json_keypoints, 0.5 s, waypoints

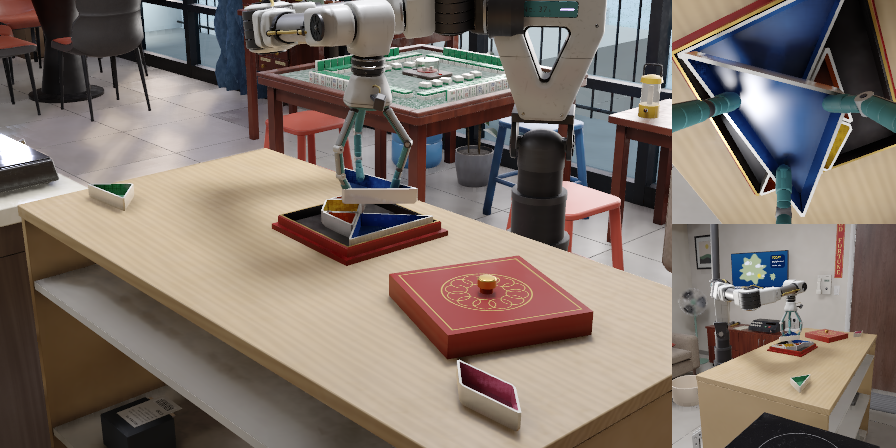R 448 -296 91, 0 -1 -100, -5 -100 1, 81, tips 0 -50 199, 39 23 199, -40 23 200. Base. Camera 2136 81 652, -91 -23 -35, -25 97 -1
{"arm": {"points": [448.0, -294.3, 210.5, 450.8, -245.5, 89.8, 446.0, -346.4, 91.2], "thumb": [0.0, -49.5, 199.4], "index": [38.9, 22.7, 199.4], "middle": [-40.1, 22.9, 199.9]}, "base": [0.0, 0.0, 0.000]}

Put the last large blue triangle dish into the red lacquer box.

{"arm": {"points": [411.4, -263.2, 199.6, 422.0, -196.9, 79.1, 399.3, -330.7, 80.0], "thumb": [0.0, -57.0, 199.3], "index": [66.0, 38.3, 197.6], "middle": [-55.7, 20.6, 199.6]}, "base": [0.0, -0.1, 0.000]}
